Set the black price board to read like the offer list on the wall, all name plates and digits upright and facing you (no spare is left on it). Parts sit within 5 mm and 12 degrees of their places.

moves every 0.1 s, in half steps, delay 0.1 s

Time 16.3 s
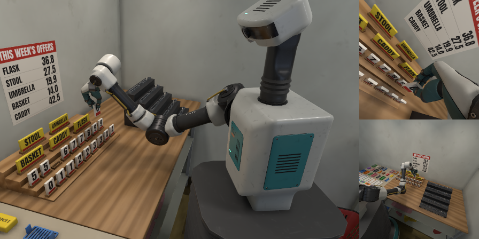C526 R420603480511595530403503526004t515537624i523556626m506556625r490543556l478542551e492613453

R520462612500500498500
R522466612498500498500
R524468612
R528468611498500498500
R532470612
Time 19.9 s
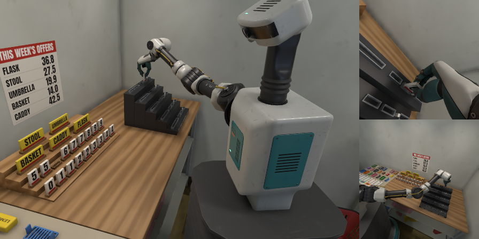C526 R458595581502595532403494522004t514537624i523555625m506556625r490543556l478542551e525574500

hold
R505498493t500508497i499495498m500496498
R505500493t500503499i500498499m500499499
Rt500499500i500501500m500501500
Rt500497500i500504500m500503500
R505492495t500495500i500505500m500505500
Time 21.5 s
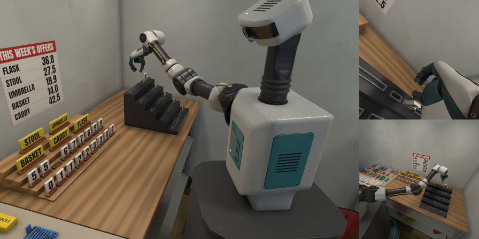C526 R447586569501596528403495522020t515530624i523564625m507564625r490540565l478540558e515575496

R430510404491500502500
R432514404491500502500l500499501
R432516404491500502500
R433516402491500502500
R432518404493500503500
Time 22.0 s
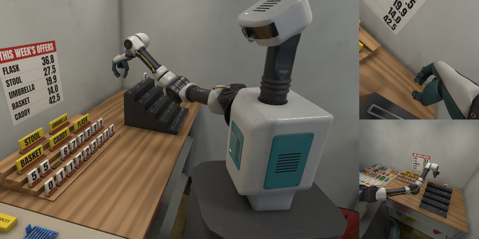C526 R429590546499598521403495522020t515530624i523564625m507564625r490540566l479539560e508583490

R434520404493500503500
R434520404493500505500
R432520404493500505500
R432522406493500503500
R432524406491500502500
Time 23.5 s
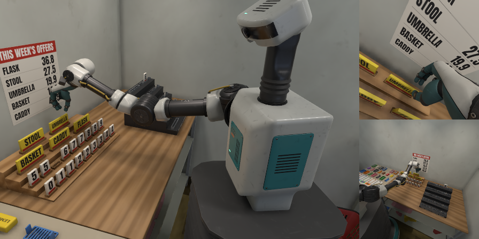C526 R380613480494600503403493524020t515530624i523564625m507564625r490540566l479539560e478591447

R493530482
R503514496
hold
hold
hold
R502496498
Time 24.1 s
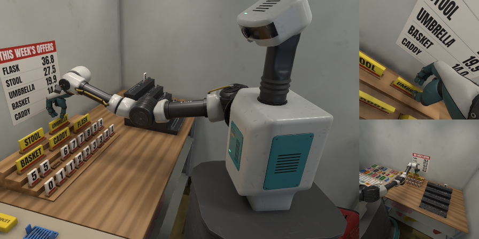C526 R377619476493600502403493524020t515530624i523564625m507564625r490540566l479539560e477591444

R502500498
R502510498
R504518499t500505500i500495500m500495500
R504520499
R504514499t500505500i500495500m500495500
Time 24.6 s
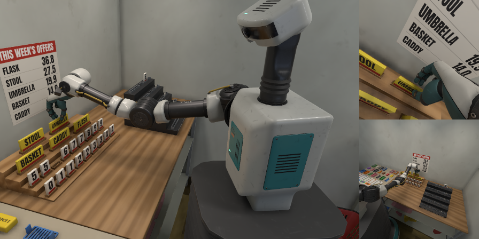C526 R377622476493600502403493524015t515532624i524561626m507561625r490540566l479539560e477592444

R504508499t500504500i500495500m500495500
Rt500504500i500495500m500495500
R502498498t500504500i500494500m500495500
Rt500501499i500499499m499499499
Rt501506498i499498499m499498499r500500499l500500499
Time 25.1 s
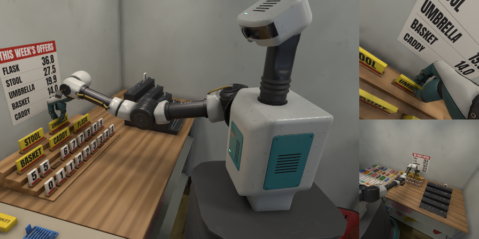C526 R377624477493600502403493524005t515535625i524555626m507555626r490540566l479539560e478593444

R505492497t501511496i499496498m499496498r500500497l501500497
R505482497t501512496i499495498m500495498
R506464499500500500500m500495497r500500497l501501497
R509442504i499494498m500494497r500500497l501501497
R522424514500498500500
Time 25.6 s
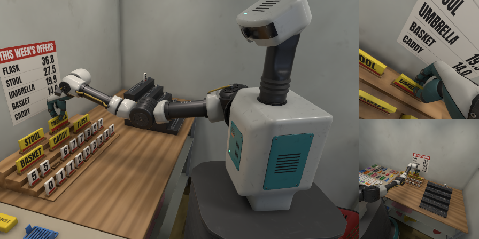C526 R377620477493600502403493524004t515537624i524556625m506555625r490540562l479539556e477592444

R540414528500494500500r500500497l500500498
R557420541500492500500
R570432552500490500500m499495498r500501497l500500498
R572454552500488500500
R565482547500490500500
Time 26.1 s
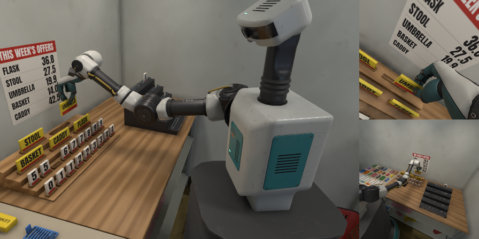C526 R388603486493600502402493518004t515537624i524555625m506556625r491541558l479540553e480592452

R550504536500492500500r499501499l500501499
R534512523498494500500
R521508510
Rr500501499l500501499
hold
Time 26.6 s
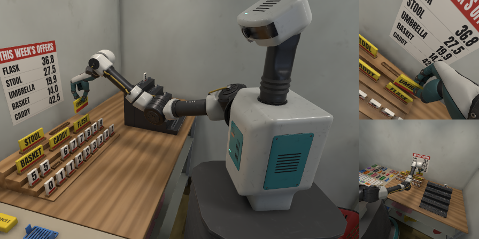C526 R397604493493600501401493513004t515537624i524555625m506556625r490542557l478541552e488597464

R502496498
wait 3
R502496498
R502496500
hold
hold
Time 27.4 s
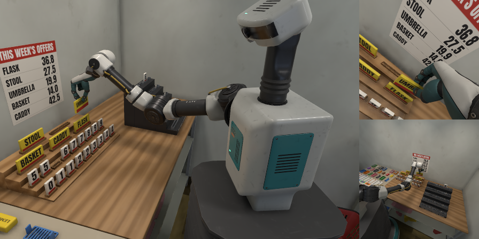C526 R397605493493600500401493513004t515537624i524555625m506556625r490543556l478542551e488597464

hold
B498503497
B492512488
R507494495502500500500 B485525476
B479537466
B475544461
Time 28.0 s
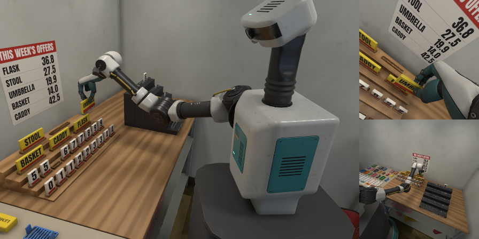C526 R407605496493600501402493518004t515537624i524555625m506556625r490543556l478542551e495598462

R505492493 B474545460
B476540462
B481531470
B488519482
hold
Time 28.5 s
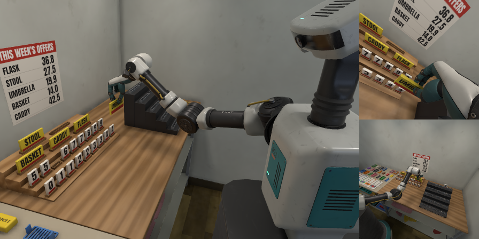C526 R439604494493600502405492530004t515537624i524555625m506556625r490543556l478542551e521597451

hold
hold
hold
hold
hold
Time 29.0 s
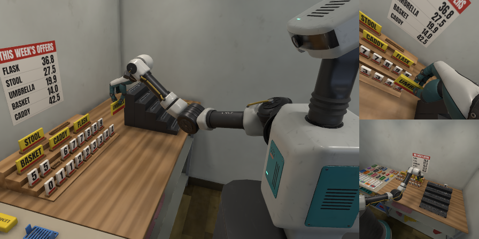C526 R439605496493600502405493531004t515537624i524555625m506556625r490543556l478542551e523598450

hold
hold
Rt500511497i498493497
hold
hold
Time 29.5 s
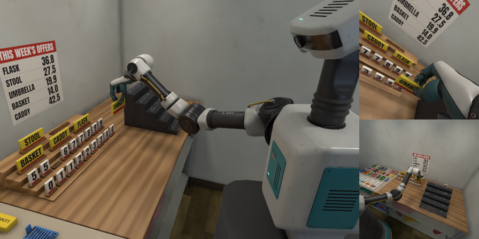C526 R439605495493600502405493531004t514537624i523555625m506556625r490543556l478542551e523598450

R512490500
R521486508t502511496i499495498m500494497
R539478521498500498500
R555470535
R568460551498500498500
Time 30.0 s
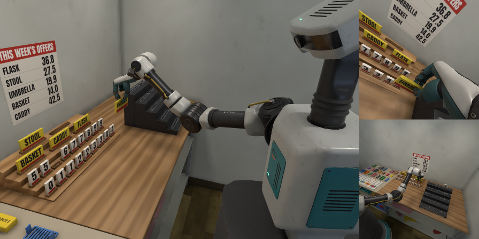C526 R444602498494600502405494531004t515536624i523555625m506555625r490543556l478542551e526597452

R573458568498498498500
R572466583500496500500
R569478588502494500500
R571496587502494502500
R574510583502494502500
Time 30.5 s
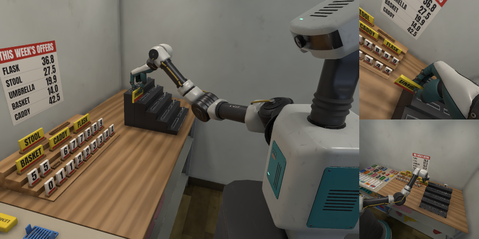C526 R460596517495600502404494528004t515536624i523555625m506555625r490543556l478542551e537590464

R577526577502496502500
R574536571502496502500
R562546560
R546548545500496500500
R526542523500498500500
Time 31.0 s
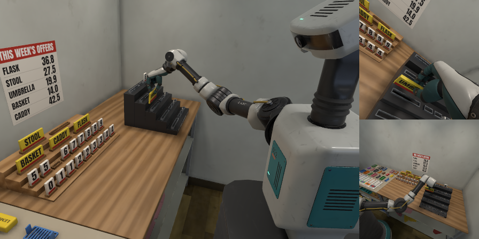C526 R476604535493600502403493524004t515536624i523555625m506555625r490543556l478542551e552586473

R513528506
R505514497
hold
hold
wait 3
R503494493
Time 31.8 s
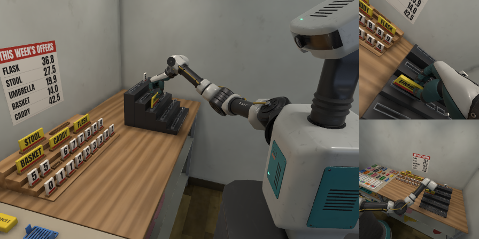C526 R478610537493600502403493524004t515536624i523555625m506555625r490543556l478542551e556587474

hold
hold
hold
hold
R503500494511502496500
R501506492518506491500
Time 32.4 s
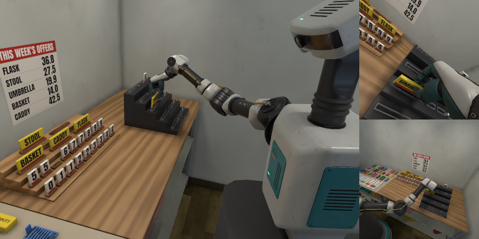C526 R478610537493600502403493524004t515536624i523555625m506555625r490543556l478542551e556587475

R501510492516506493500
R501508494509502498500
R501506494502500500500
R503506494498500500500
R504506499489500502500
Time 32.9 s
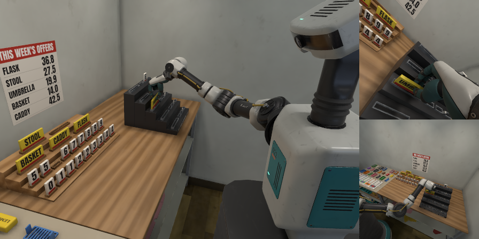C526 R478612537497599511404495526004t515536624i523555625m506555625r490543556l478542551e560589475

R506506503485500503500
R504504503487500504500
hold
hold
hold
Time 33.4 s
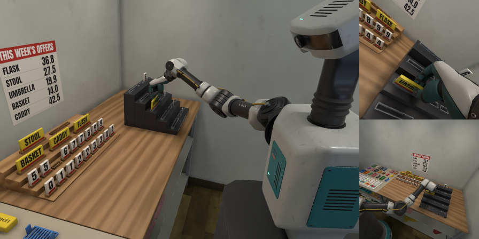C526 R478615537496600503404495526004t515536624i523555625m506555625r490543556l478542551e556589474

Rt501509498i499496499m500496498
R503498496t500503499i500499499m500499499
Rt500499500i500501500m500501500
R503496494t500497500i500503500m500503500
R503486494t500495500i500505500m500505500
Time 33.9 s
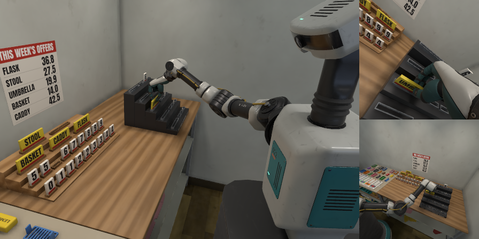C526 R478615537496600503404495526006t514535624i523556625m507556625r490543556l478542551e556589474

R505472495t501494500i500507500m500507500r500500503l500500503
R502458490t501497500r500499504l500499503
R494452479r500498507l501498506
R478458455502500500500l500499503
R463470428r500500503l500500503
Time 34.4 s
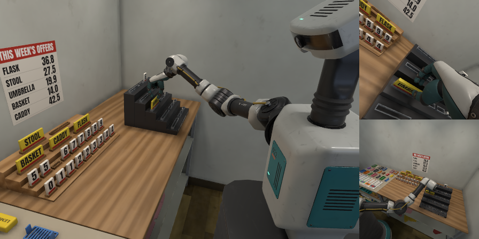C526 R477609536496600503404495526019t515530624i523563625m507564625r490541561l478540555e555587474

R450486407502500498500r500500502l500500502
R444494398502500498500r500500502
R441500391502498498500
R443504392r500500501l501500501
R443506394502500500500
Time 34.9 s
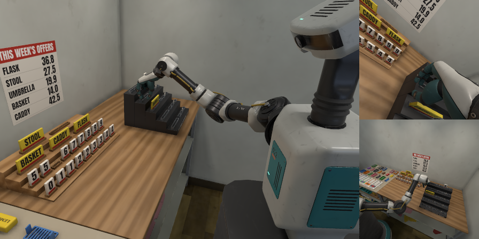C526 R465606515497600505404495526019t515530624i523563625m507564625r490541565l478540558e551595470

R443508394504500501500l500499501
R443512392l500499501
R443514392
R444514394502500500500
R444516394504500499500
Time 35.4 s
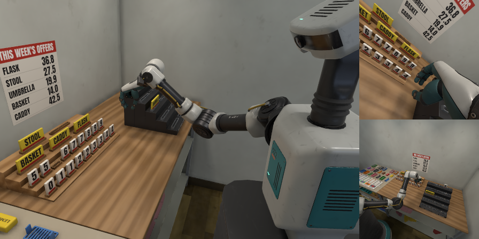C526 R452609492496600507403495525019t515530624i523563625m507564625r490541566l479539560e537607456

R445516392
R445516392504498501500
R445516392
R444518394504500501500
R444520394
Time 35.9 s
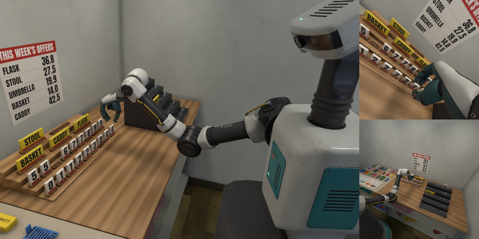C526 R437614464496599510403494525019t515530624i523563625m507564625r490541566l479539560e522615432

R444520394504500501500
R444522394
R446522394504500501500
R446524394
R444526394504498501500
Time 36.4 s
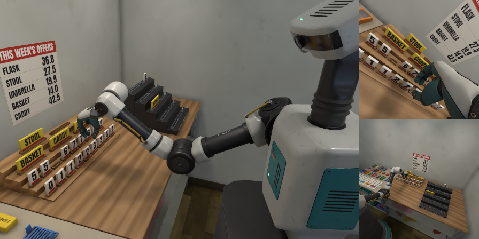C526 R423620439496599512403493525019t515530624i523563625m507564625r490541566l479539560e513615408

R446530396504498501500
R449538401
R455542412502500500500
R466546431502500500500
R481538460
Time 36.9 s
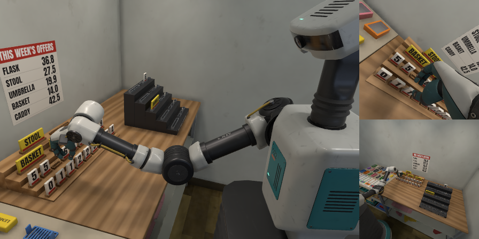C526 R410629414497599515403493524019t515530624i523563625m507564625r490541566l479539560e509609391

R493530482
R499514496
R502504498
hold
hold
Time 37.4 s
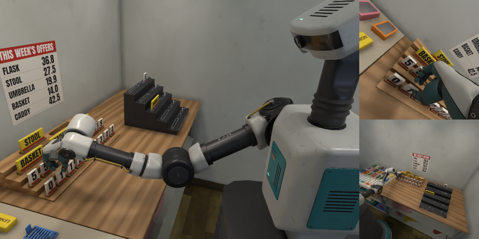C526 R407635409496599515403493524019t515530624i523563625m507564625r490541566l479539560e509609388

hold
hold
R502496500
hold
R502496500
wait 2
R500506498
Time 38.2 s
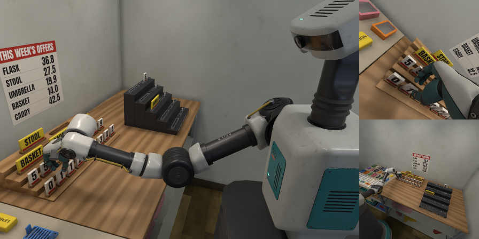C526 R407636410496599515403493524019t515530624i523563625m507564625r490541566l479539560e509609388

R500516498t500505500i500496500m500495500
R502522498
R502520498t500505500i500496500m500495500
R502512498502500500500t500504500i500496500m500495500
R502506498t500504500i500496500m500495500
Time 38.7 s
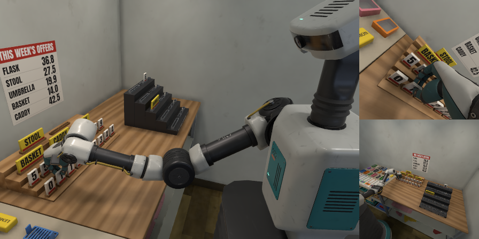C526 R407640410496599515403493524009t515535624i523559625m507559625r490541566l479539560e510610388

Rt500504500i500495500m500495500
Rt500499500i500495500m500500499
Rt500504499i500499500m499498499
R502498498t501509497i499498499m499496498r500500499l500501498
R502488498t501514496i499497498m499494498r500500497l501500497
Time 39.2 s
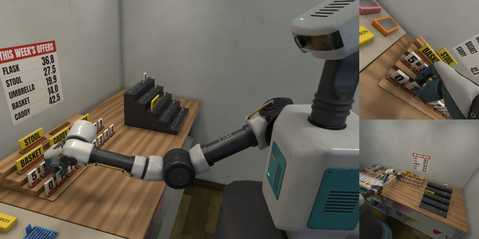C526 R407641410496599516403493524006t515536625i524556626m506556625r490541566l479539560e510610388

R502472498t501513496i499495498l501500497
R504444501r500500497l501501497
R511422506498500500500i499494498m500493497r500500497l501501497
R527406519496500497500
R544404537493500493500m500494497r500500497l500500498
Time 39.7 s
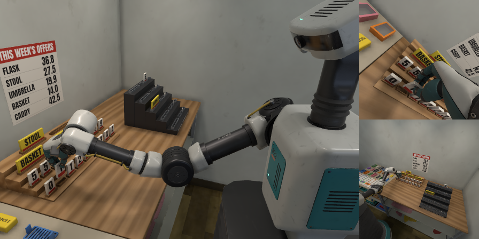C526 R408630411497599515403493524004t515537625i524556626m506555626r490540561l479540555e509609388

R561416556492498490500
R570432572492498488500r500501497l500500498
R576452583492498488500
R575462589492498488500
R572470595494498491500r499501499l500501499
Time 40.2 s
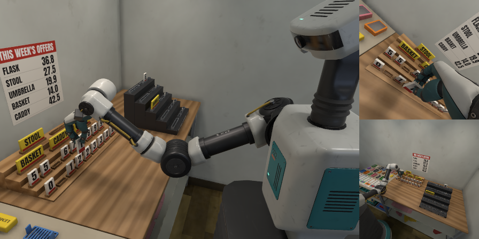C526 R423614426504600509403502523004t515537625i524556626m506555625r490541557l479540552e508609399

R570474596496500491500
R567476600498500491500
R567478600498500491500r500501499l500501499
R564480602
R564484602497500493500
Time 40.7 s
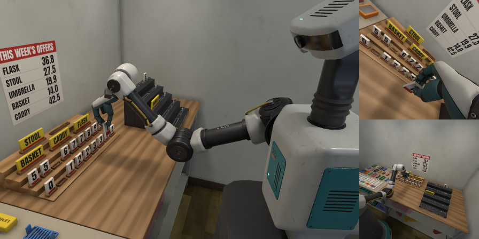C526 R440609451511599505403509522004t515537625i524556626m506555625r490542556l478542551e513610421

R563484601497500493500
R563484601497498493500
R562484603499498494500
R562486603497500495500
R563486601497500495500
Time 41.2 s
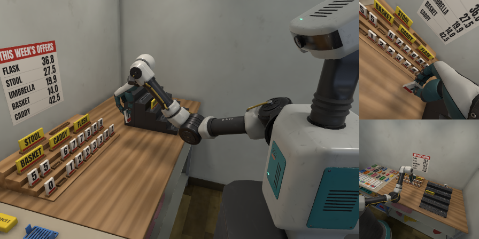C526 R455606476516599504403515521004t515537625i524556626m506555625r490543556l478542551e525606445

R564486602496500497500
R563488601496498497500
R562488603
R562490603498500500500
R562492603
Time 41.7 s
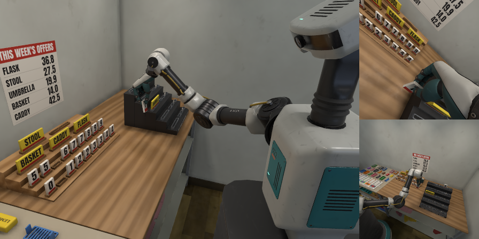C526 R469604502519598501404518520004t515537625i524556626m506555625r490543556l478542551e539597463

R563494601500500502500
R563496601501500504500
R562498603505500507500
R560502603506502509500
R559508600510502514500
